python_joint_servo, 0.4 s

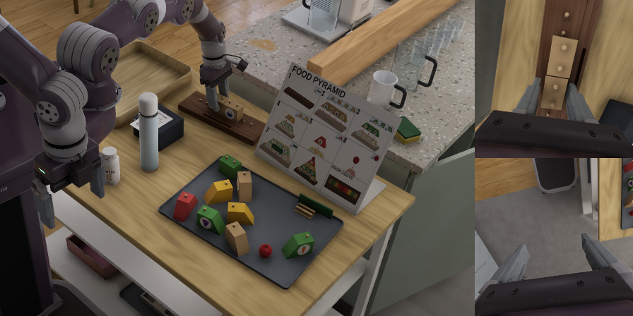R joints -22 -4 21 110 0 54 22, 341 -71 432, 0 0 -100, 0 100 0, 94. L joints 103 85 8 46 15 43 74, -21 702 58, 17 2 -98, 14 -99 0, 45. Torso joints 771. Base. Camera 1055 -531 1284, -47 59 -66, 74 67 7
right.servo_j([-0.388, -0.078, 0.369, 1.917, 0.000, 0.935, 0.388])
right.gripper.move(0.094)
left.servo_j([1.802, 1.483, 0.140, 0.794, 0.255, 0.759, 1.290])
left.gripper.move(0.045)
torso.move(0.771)
base.move(0.000, 0.000, 0.000)

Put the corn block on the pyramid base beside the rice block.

right.servo_j([-0.387, -0.078, 0.369, 1.917, 0.001, 0.934, 0.387])
left.servo_j([1.760, 1.257, 0.209, 0.980, 0.293, 0.748, 1.206])
